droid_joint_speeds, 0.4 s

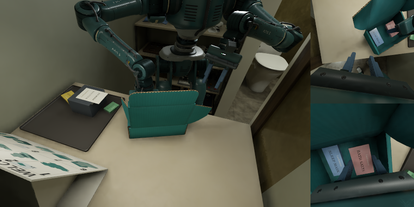R joints 83 62 -107 103 75 -64 49, 455 -317 51, 13 -1 -99, -4 -100 1, 54. L joints 74 13 -71 99 66 -88 35, 450 -65 201, 21 -29 -93, -72 -69 6, 40. Torso joints 438. Base. Camera 895 -370 529, -73 15 -67, 17 98 4

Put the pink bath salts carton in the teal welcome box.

[-0.10, -0.09, -0.08, -0.13, -0.06, 0.16, 0.02, 0.60, 0.00, 0.00, 0.00, 0.00, 0.00, 0.00, 0.00, 0.64, 0.001, 0.000, 0.000, 0.000]
